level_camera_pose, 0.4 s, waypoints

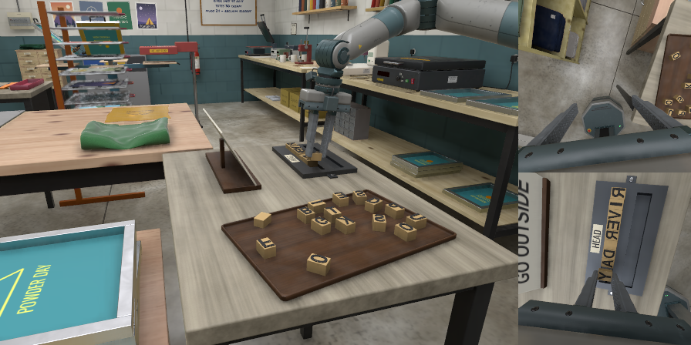R 155 307 967, -12 99 -3, 95 12 27, 31. L 364 142 316, 0 100 0, -64 0 77, 128. Base. Camera 361, 0 35 94, 100 1 0
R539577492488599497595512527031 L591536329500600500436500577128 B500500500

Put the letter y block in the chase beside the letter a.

R539581492488599497596512527001
